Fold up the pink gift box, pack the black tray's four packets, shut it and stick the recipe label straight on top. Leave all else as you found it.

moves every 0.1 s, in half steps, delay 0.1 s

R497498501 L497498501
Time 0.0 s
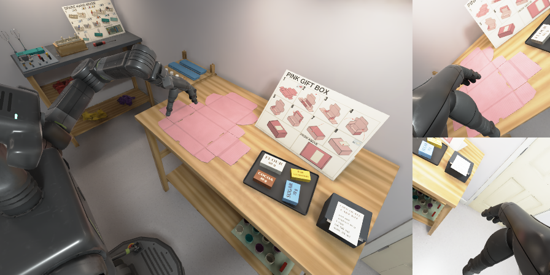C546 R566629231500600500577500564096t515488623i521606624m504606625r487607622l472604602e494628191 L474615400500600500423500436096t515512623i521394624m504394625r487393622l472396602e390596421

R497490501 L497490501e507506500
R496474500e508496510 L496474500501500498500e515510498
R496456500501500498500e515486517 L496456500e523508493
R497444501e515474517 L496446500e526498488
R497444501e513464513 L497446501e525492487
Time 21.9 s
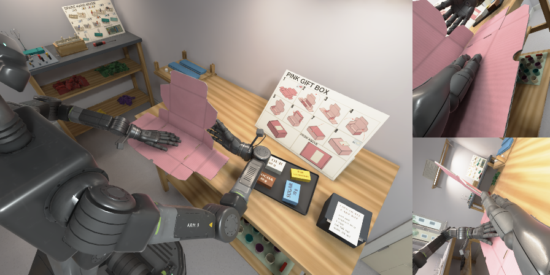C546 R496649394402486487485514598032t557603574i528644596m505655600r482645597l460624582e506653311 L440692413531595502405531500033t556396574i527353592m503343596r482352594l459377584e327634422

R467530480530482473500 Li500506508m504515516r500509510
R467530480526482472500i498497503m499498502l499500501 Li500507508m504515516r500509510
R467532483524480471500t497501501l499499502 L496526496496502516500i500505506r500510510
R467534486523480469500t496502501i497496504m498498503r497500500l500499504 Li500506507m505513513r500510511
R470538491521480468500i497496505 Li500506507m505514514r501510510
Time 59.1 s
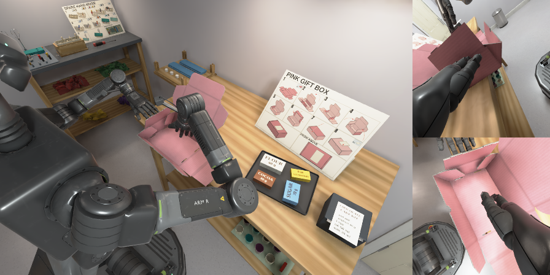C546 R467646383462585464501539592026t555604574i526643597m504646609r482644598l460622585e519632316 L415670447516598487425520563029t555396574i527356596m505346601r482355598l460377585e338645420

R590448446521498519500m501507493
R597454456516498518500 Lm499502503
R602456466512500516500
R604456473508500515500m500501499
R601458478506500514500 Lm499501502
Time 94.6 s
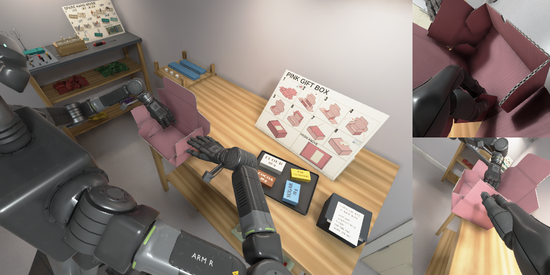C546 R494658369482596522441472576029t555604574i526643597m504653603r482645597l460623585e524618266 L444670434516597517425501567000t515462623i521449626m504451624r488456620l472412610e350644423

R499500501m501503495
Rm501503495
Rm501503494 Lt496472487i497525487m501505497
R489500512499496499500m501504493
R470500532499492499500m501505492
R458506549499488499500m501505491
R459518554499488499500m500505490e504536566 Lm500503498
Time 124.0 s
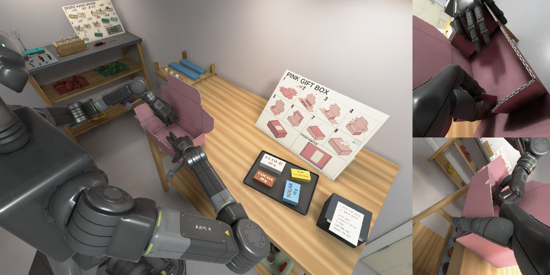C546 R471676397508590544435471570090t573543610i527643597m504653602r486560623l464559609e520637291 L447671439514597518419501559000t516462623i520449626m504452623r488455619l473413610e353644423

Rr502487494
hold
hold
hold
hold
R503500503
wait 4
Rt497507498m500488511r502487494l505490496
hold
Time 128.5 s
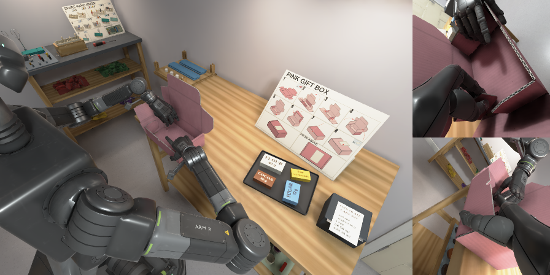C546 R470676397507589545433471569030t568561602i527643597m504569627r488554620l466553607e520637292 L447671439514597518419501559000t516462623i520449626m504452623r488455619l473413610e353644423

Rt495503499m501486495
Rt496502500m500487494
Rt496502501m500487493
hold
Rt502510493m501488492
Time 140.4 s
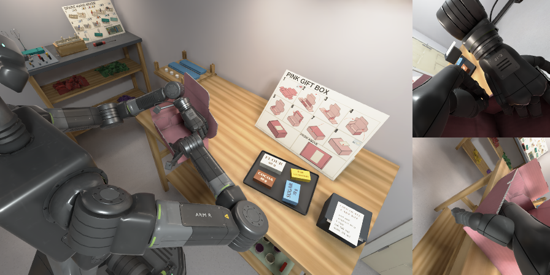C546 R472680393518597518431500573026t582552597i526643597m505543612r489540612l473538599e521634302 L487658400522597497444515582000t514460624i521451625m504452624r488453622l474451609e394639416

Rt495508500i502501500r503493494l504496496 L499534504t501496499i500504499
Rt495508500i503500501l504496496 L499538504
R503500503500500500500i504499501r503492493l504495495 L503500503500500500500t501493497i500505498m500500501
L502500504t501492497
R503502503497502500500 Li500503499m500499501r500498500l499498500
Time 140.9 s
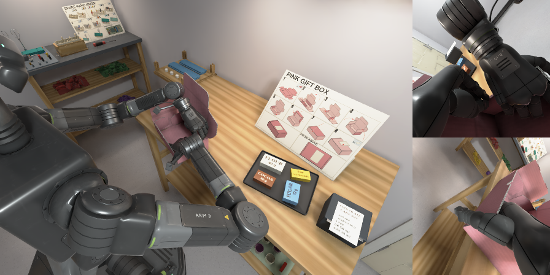C546 R472680394517596520430498572019t579558597i526642600m505542613r490538611l475536598e521635302 L488658400523597497444516582000t514460624i521452625m504452624r488453622l474452609e394640416

Ri501504495l503496496 Lt502491498i499502499r500496500l499495500
Ri501504495r503493493l503495495 Lr500497500
Ri501504495r503492492 Lt502490497
Ri503504495l503495494 Lt502491497
Ri504504495l503495495 Lt502492498
Ri506504495 Lt501497499i501500500m500499500
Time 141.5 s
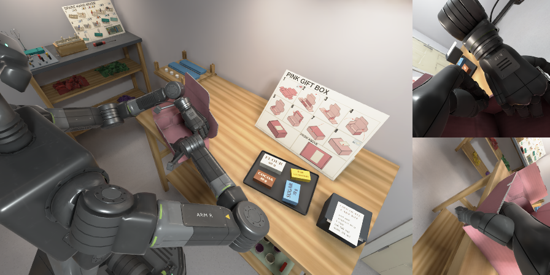C546 R473680394518596520430498572019t579558597i525642599m505542613r490538610l475535597e521634302 L488658401523597497444516582000t514460625i521451625m504451625r488449622l474447609e394639416

Lt501498499i501499500
L499510499
L499516499
L497520500t501496499
L497526500t501495498i500499500
L496532502m500499501
L496536502i500501499m500500501r500504500l498502500
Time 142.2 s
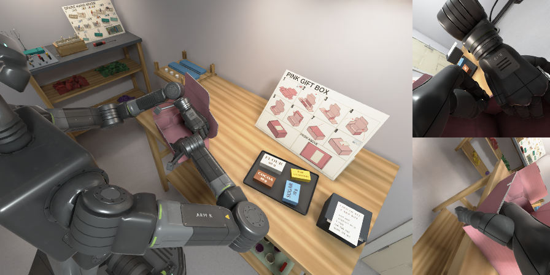C546 R473680394518596520430498572019t579558597i525642599m505542613r490538610l475535597e521634302 L488658400524597497445517582000t514461624i521452625m504452623r488449622l474447609e394640415

L494536503t501492497i500504498m500500501l498504500
hold
Lt501491498
hold
Lt502490498i499503499
R497498500494506500500
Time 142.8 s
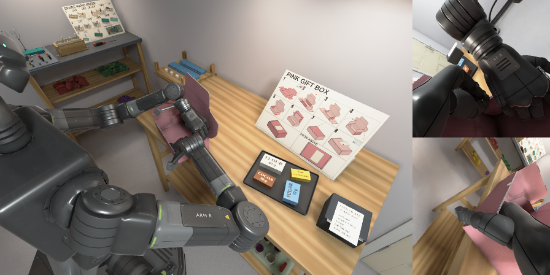C546 R473680394518596520430498572019t579558597i525642599m505542613r490538610l475535597e521634302 L488658400525597497445517582000t514461625i521453624m504454622r488453622l473451609e394640415

R493488507494510500500
R491474513497514497500
R485454516501514490500
R479430514505510483500i502503496
R472410504509504478500i503504495m501497498 L494538500
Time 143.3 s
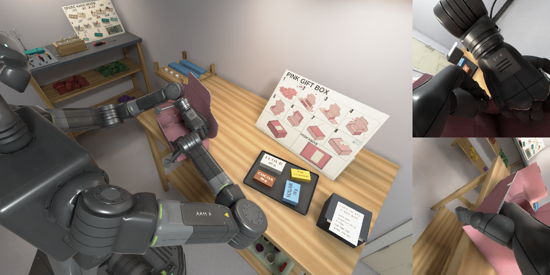C546 R472676396522596519435500576019t578559597i527643597m505542615r491536608l477534596e520634306 L488658400524597497445517582000t514461625i521452625m504454623r488453622l473451609e394640415

R470412489508502480500t497501502i502504495r502495495l501497497
R465418473506502487500i505503495r502496495
R474434466505508494500i503503495r501496496
R489464476503510500500i500501498
Ri498502498
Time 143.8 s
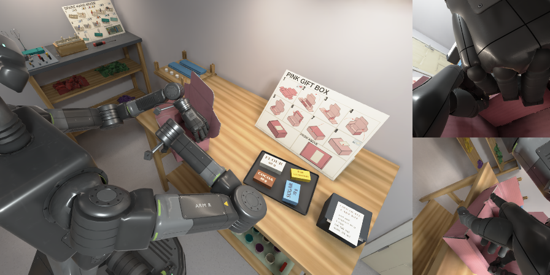C546 R465657391534591524440502580017t574561599i529646594m505540613r494528600l478529591e521630311 L488658400525597497444517581000t514460625i521452625m504454623r488453622l472451609e394640415

hold
Ri499500499 L501500501500500500500
R501500501i499498502
Ri500497504
Ri500498503 L499508501
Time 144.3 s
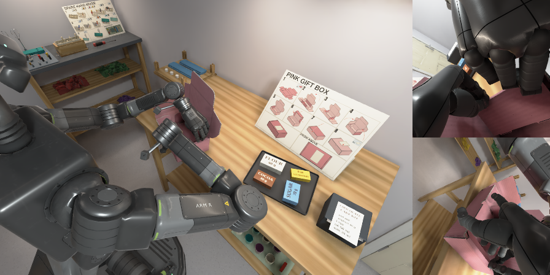C546 R466656391534591523441502581017t574560599i527645594m505540613r494527599l478529591e521630312 L488658400525597497444517581000t515459624i521452625m504452624r488453622l472451609e394640415

hold
hold
R501496493504508504500 L497518503500500503500
R508488480512522511500 L496536504
R507486477510524512500 L494542503500500506500
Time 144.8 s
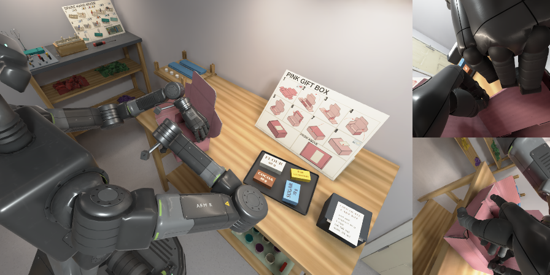C546 R466656390533591524444499583016t574560599i527644597m505540613r494527599l478529591e521631309 L488658401525597497445517581000t514459624i521451625m504453624r488453622l472451609e394640415

hold
hold
R502502504500500500500
hold
hold
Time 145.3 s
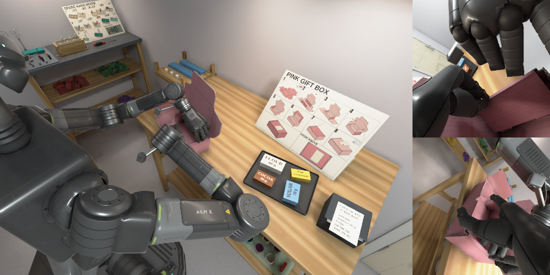C546 R467654387531592524451493587016t575560599i527644597m505540613r494527599l478529591e522632306 L488658400525597497444517581000t514459624i521451625m504453623r488453622l472451609e394640415

hold
Ri500499501l502500500
Rt498492506i498493507m498506503r500502501
Rt496473515i497483516m496519510r496512510l499504504
Rt475451523i496475520m496544513r491537523l494521516
Rt447445519i496476517m497550509r493561522l494553518
Rt453456508m501538503r497561510l493566506
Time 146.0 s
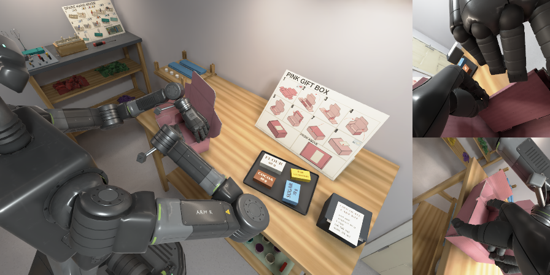C546 R467654387531592524451493587059t559523620i523622616m501572626r487552618l477543603e522632306 L488658400525597497444517581000t514459624i521451625m504453623r488453622l472451609e394640415

Rt473474499i498487506m504522499r502541499
Rt487488497m503512498r503519497l502518495
Ri500495502l501508496 Lt502493497i500504498m500499501
Li500505498
R502506504499504501500t498509501i500496501m500495500r500496499l500497502 Lt502493497i500504498
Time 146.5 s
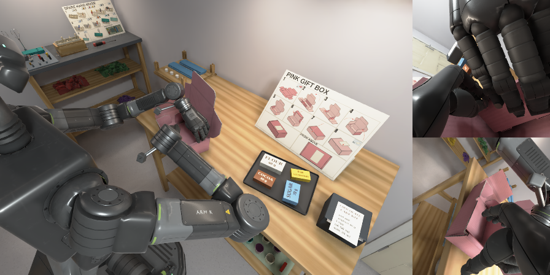C546 R467654387531592525451493587096t516488623i521606624m504606625r488606622l472602604e522632306 L488658400525597497444517581000t514460624i521452625m504454623r488453622l472451609e394640415

R503522508496512504500t499515501i500491501m500489500r500491499l500492504
R506534514493516507500t500515501i500486501m500488500r500489500l500492504
R509538517491512510500t500512500i500488500m500488500r500488500l500493503
R511536518489506509500t500513500i500489500m500488500r500488500l500491503
R508534518488500510500t500514500i500489500m500488500r500488500l500490502
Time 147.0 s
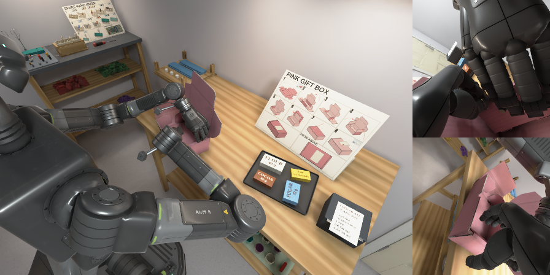C546 R468661389528594517459495591069t515506624i521590625m504590625r488591622l472593608e520635307 L488658401524597497444517581000t514461624i521453624m504455622r488453622l472451609e394640415

R506532517488498510500t500513500i500488500m500488500r500488500l500488501
R506528517491498510500t500504500i500489500m500488500r500488500l500489500
R506524514493500507500t500502500i500495500m500495500r500495500l500496500
R505520513496500507500t500502500i500496500m500496500r500495500l500497500
R503516511497500506500i500499500l500497500
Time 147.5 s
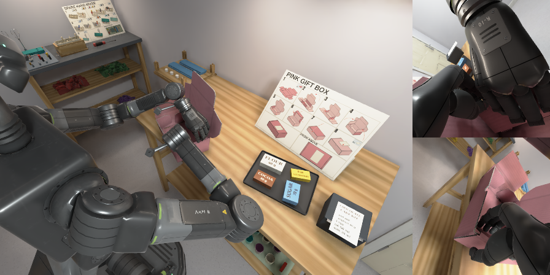C546 R469668393520597510459500591041t515519624i521575626m504574625r488576622l472578610e519637308 L488658401524597497444517581000t514461624i521453624m504455622r488453622l472451609e394640415

Rt500503499i500497499r500494500l500493500
Rt500504499i500496499
Rt500505499i500495499m500497499r500495500l500495500
hold
Rt500505500i500495500r500497500l500498500
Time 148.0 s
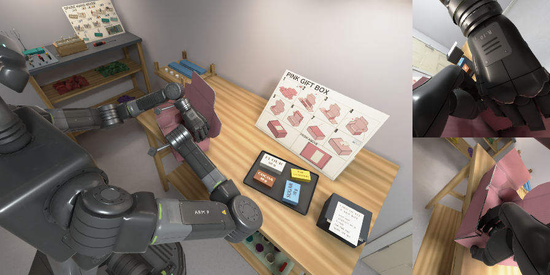C546 R469670394518598509459499591033t515523624i521571625m504571625r488568622l472570610e519637308 L488658400524597497444517581000t514461624i521453624m504455622r488453622l472451609e394640415

Rt501506499m500498500l500498500
Rt500504500i500497500r500498500
Rt500503500r500497500l501498500
Rt500501500i500498500
Ri500499500r500499500 L496528504
Rt500500499r500499499 L497502506500500503500
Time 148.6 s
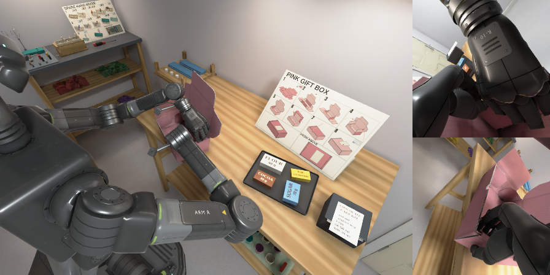C546 R469670393518598509459499591031t515523624i521569625m504569625r488566622l473567610e519637308 L488658400524597497444517581000t514461624i521453624m504455622r488453622l472451609e394640415

L494478522500500500500t502491498i499503499m500498502
Rt500499500 L477462555
Rt500500501r499500500l500499500 L451456583499492501500t502491498i499502499r500498500l500497500
Rr500501500 L425466588495472506500t502492498i499501499m500499500r500496500l500496500
L412476582493456510500
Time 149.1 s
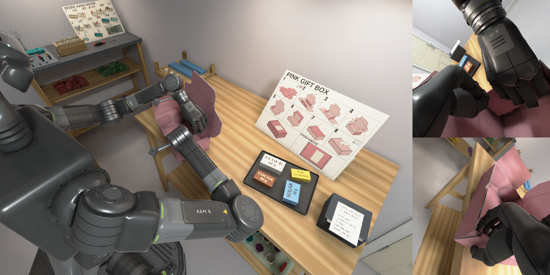C546 R470670394518598509459499591032t515522624i521569625m504569625r487565621l473566610e519637308 L483652412523597497441516579000t514460624i521452625m504452625r488452622l472450609e388637421

Rm500500501 L406482579491446513500
Rr500501500 L415482572492444512500t503490497i500503499m500501500
L434490554493442507500t503488496m500501499
L456496536496444504500t502494498i500501499m499500500
L466500526496442502500t502498499i500499500m500499500
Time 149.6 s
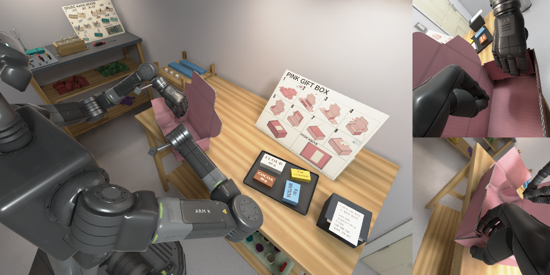C546 R469670394518598509459499591032t515522625i521569625m504569626r488567621l473566610e519637308 L463648430516599500410514542000t513459624i521452625m504451624r488449622l472447609e367639426

Rr500501500 L471500523496442502500
L471500523496442502500t502497499
L471498523496442502500t502495498
L471498523496442499500i501499500
L471500523496440499500
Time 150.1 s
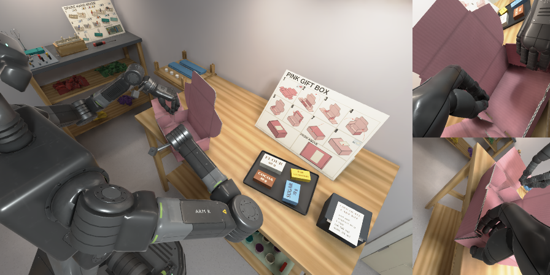C546 R469670394518598509459499591032t515522625i521569625m504569626r488568621l473566610e519637308 L455648436514599503401514493000t513460624i521452625m504450624r488449622l472447609e357642424

L471500523497440500500t501496499
L474500520497450500500i500498500
L485500511499470501500
hold
hold
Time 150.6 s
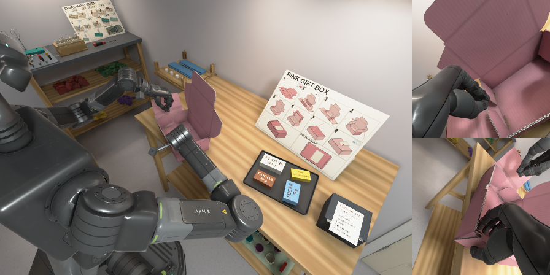C546 R469670394518598509459500591032t515522625i521569625m504569626r488568621l473566610e519637308 L450649441512599506411514456000t513460624i521452625m504450624r488449622l472447609e355644423

hold
L499498499
hold
R498498496 L497496497t501497498i501498500
L496496496
hold
Li500497500
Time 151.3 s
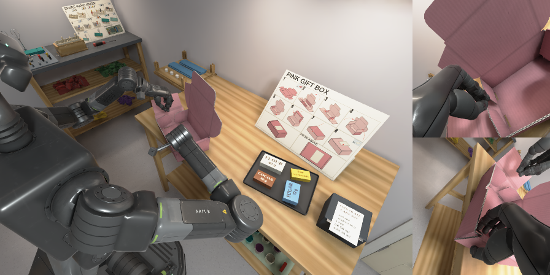C546 R469670394518598509459500591032t515522625i521569625m504569626r488568621l473566610e519637307 L450648441512599506411513456000t513461623i522452625m504450624r488449622l472447609e355644423

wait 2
Lt501497500i501495501
Lt500510503i503477505m499491503r499497501
Lt499537503i503451502m499464504r498480503l497490502
Lt499560493i503430488m499437494r498449499l493468501
Lt500559483i499440479m501435482r499434487l495444488
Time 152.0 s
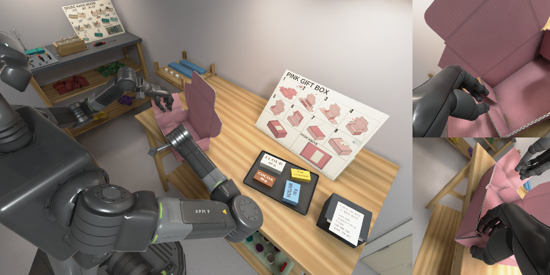C546 R469670394518598509459500591032t515522625i521569625m504569626r488568621l473566610e519637307 L450649441512599506411513456047t512484627i524418629m503426629r486436624l470441610e355644423

Lt500538483i497464481m501459482r501447482l500446478
Lt500518489i497485488r503472485l503463476
Lt500508493i499493493m500493494l502486488
L499498499t500504496m500496497r501494496l501493492
Lt501501497i500498496l501497496
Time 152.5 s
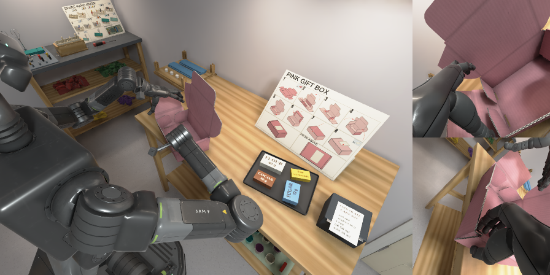C546 R469670394518598509459500591032t515522625i521569625m504569626r488568621l473566610e519637307 L450649441512599506411513456096t513536608i522370609m504371609r488372607l468378587e355644423

L497508500500498500500t502496504i499513508m500506505r500505504l503504505
L497528503500496497500t502489509i499511508m500512510r500509507l502505506
L496544504500494497500t501489508i500507505r500506505l502507508
L494546503501494499500t501497503i500504503m500505504r500505504l501504504
L496540502501496499500t500501499r500504503
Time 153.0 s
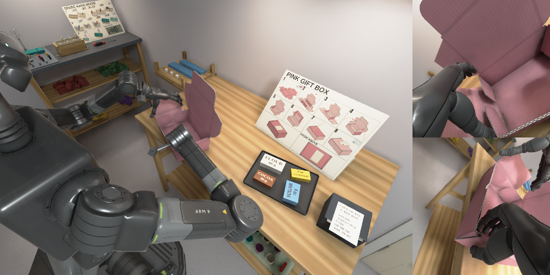C546 R469670394518598509459500591032t515522625i521569625m504569626r488568621l473566610e519637307 L449655442513599507413514453096t515526615i521380615m504381617r488377611l471382592e352648420

L499532499501498499500t500502499
L497522497t500499500
L499510499t500498501
Lm500501501
L500498497t500497502i500502501m500502501
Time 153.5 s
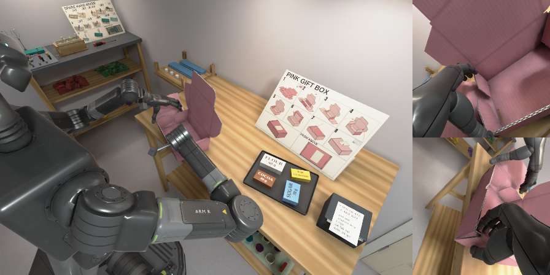C546 R469670394518598509459500591032t515522625i521569625m504569626r488568621l473566610e519637307 L449661442513599507413515452096t515526615i521382617m504381618r488381614l472384593e351650418

Lt500499501i500499500m500501500
Li500499499
Li500499499m500499500
Lm500499500
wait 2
L501502499
L504508498
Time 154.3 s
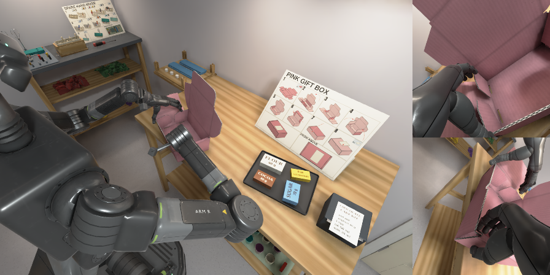C546 R469670394518598509459500591032t515522625i521569625m504569626r488568621l473566610e519637307 L449661442513599507413515452096t515525616i521382616m504381618r488381614l472384593e351650418

L506512500
L506512500
hold
hold
L500502500
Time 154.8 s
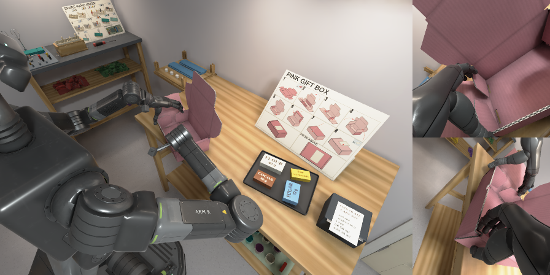C546 R469670394518598509459500591032t515522625i521569625m504569626r488568621l473566610e519637307 L450663442514599507414515452096t515525616i521382616m504380617r488381614l472384593e351651418

hold
Lm500501501
Lm500502501
Li500506504m500507504r500506504l500506505
L499502499i500511507m500512507r500512507l500511508
Li500512507m500513507r500512506l500511508
Lt500493503i500503501m500501500r500502501l500502502
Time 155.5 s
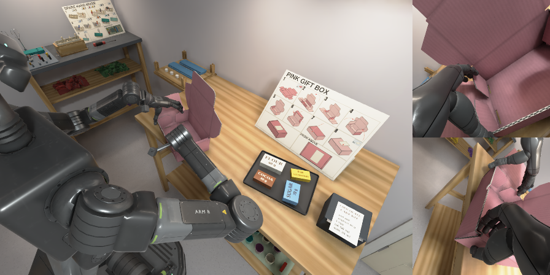C546 R469670394518598509459499591032t515522625i521569625m504569626r488568621l473566610e519637307 L450663442514599508414517452096t515525616i521389622m504386621r488389619l472392599e351651417

Lt501479508i500508502m500504500r500500501l500500501
Lt501465508i500514502m500507500r500501501l500501501
Lt501465505i500515503m500510502
Lt501470502i500513503m500515504r500503501l500502501
L499502499t501480502i500509503m500512504
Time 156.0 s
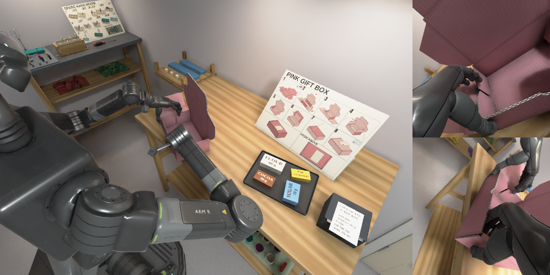C546 R469670394518598509459500591032t515522625i521569625m504569626r488568621l473566610e519637307 L450664442514599508414516452073t515490625i521407626m504395623r488393621l472395602e351651417

Lt500524499i500489499m500499502r500503500l500502501
Lt500534496m500493500r499500500l500499500
Lt500530495i500486497m501492500r500499500l500500501
Lt500510498m501496500r500499500l500499500
Lt500499500m501500500
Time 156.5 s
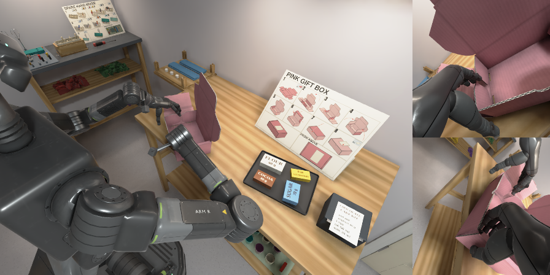C546 R469670394518598509459500591032t515522625i521569625m504569626r488568621l473566610e519637307 L450664442513599507413515452096t515514622i521397625m504393625r488394622l472397603e351651417

Lt500497501m500502500
L500496497
R500498500 L501494496501500499500
hold
L501496499
hold
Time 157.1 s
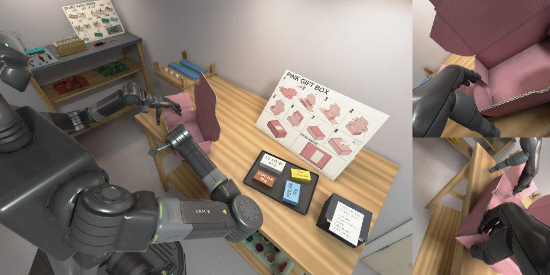C546 R469670394518598509459500591032t516522625i521569625m504569626r488568621l473566610e519637307 L450664442514599508414516452096t515512623i521397625m504395625r488394622l472397603e351651417

hold
hold
hold
L503482500500504500500t500505497i500492496m500494497r500494497l500496497
L510470501500508500500t500512494i500487493m500488493r500488494l500492494
L522476506500516500500t502515491i500484491m500484490r500486491l500487490
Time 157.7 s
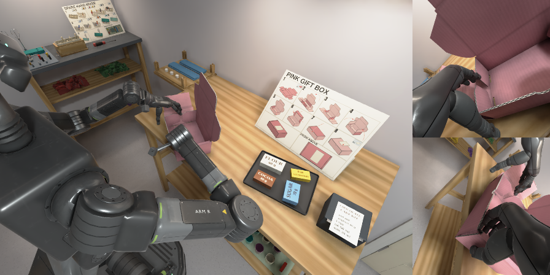C546 R469670394518598509459500591032t516522625i521569625m504569626r488568621l473566610e519637307 L452660442514599507412516456096t516520619i521390622m504386621r488386617l473394601e352650419

L529496510500522500500t501513493i500486491r500490493l499488491
L536510514500522500500t498507495i500490492r500493495
L537514512500516500500t498503498
L524510506l499496496
L510502501501502499500
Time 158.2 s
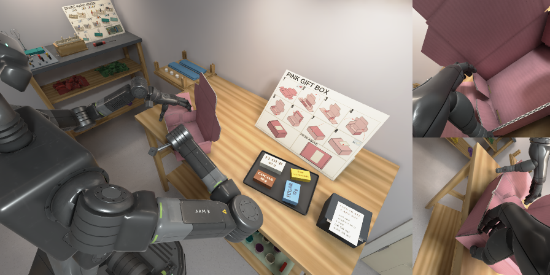C546 R469670394518598509459500591032t516522625i521569625m504569626r488568621l473566610e519637307 L459663445514599505407515468096t515529613i521378614m504377615r488377611l472383593e359647421

hold
hold
L497498500
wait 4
L500502500
L500508500
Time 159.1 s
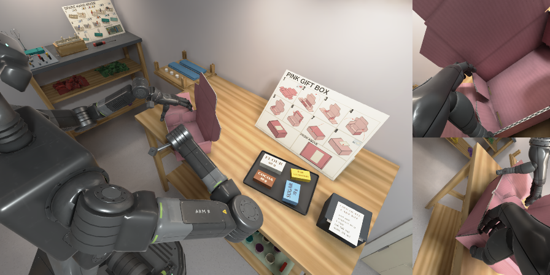C546 R469670394518598509459500591032t515522625i521569625m504569626r488568621l473566610e519637307 L459663445515599505407516468096t515530613i521378613m504377615r488376611l472382592e359648420

L500512500
L501512499
hold
L501506499t500499500
hold
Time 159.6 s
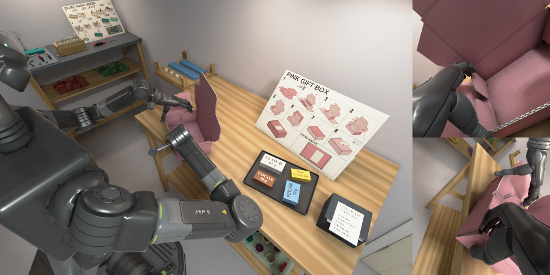C546 R469670394518598509459499591032t515522625i521569625m504569626r488568621l473566610e519637307 L460664445515599505407516468096t515530613i521378613m504377615r488376611l472382592e359648420

Lt500499500
hold
hold
Lt500499500i500501501r500502501l500502502
L499504499t500501500i500505504m500505504r500505504l500504503
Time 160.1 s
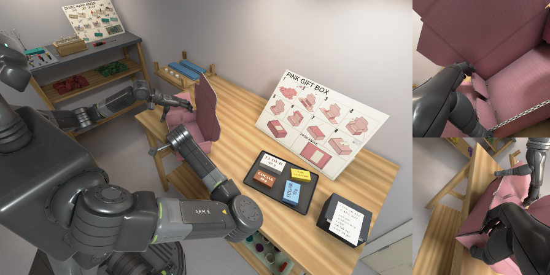C546 R469670394518598509459499591032t515522625i521569625m504569626r488568621l473566610e519637307 L460665445515599506407516468096t515531611i521378614m504377615r488377611l472382592e359648420

L497504497r500505504
Li500504503
L496506496t500494503i500503501m500502500r500504502l499500500
hold
Lt500493504i500502501m500504501r500504502l500501500
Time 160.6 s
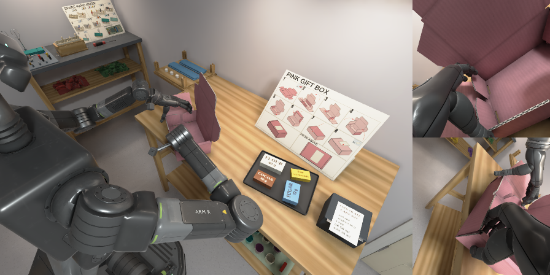C546 R469670394518598509459499591032t515522625i521569625m504569626r488568621l473566610e519637307 L459665445516599506407517468096t515529613i521384618m504377615r488384616l472389598e358649420

hold
Lt500496502i500502501m500506503r500503502
Lt500496502i500503502m500506504r500503502l499500500
L496508496i500503502m500507504
L493512496t500497501i500503501r500502502l499500500
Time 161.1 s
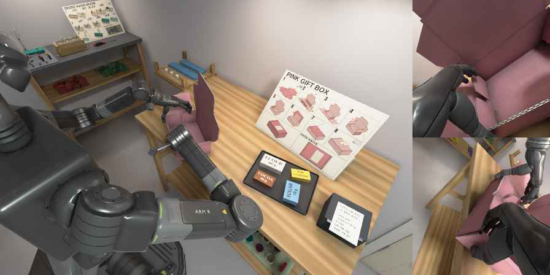C546 R469670394518598509459499591032t515522625i521569625m504569626r488568621l473566610e519637307 L459664445516598506407517468096t515521617i520387620m504379617r488388619l473393601e358649420

L491514495t500496501i500500499r500494496l499492494
L493514496t500495502
Li500499500
Lt501500500i500503502m500508504r500507505l500506504
Lt501503499i500502502m500507504
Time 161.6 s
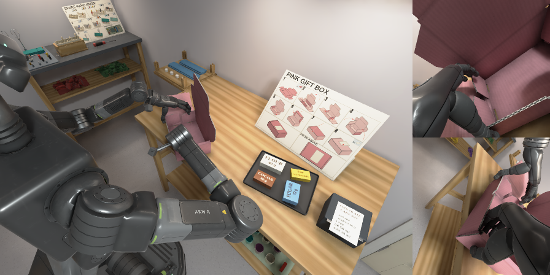C546 R469670394518598509459499591032t515522625i521569625m504569626r488568621l473566610e519637307 L458665444517598507407519468096t515517619i520388620m504379617r488384616l472388597e356649419

Lt500504499
R501500499499500501500t499502499m500499499 Lt500502500i501501501r500503501l500502502
R504506493497504503500t500508498i500496499m500498499 Lt500498501i500502501m500508503
R507514490496510504500t501513497i500492498m500496499r500499500 Li500503501m500509504r500501500
R508514488497512506500t501515497i500490498m500496499 Lt500496502r500501501l500502501
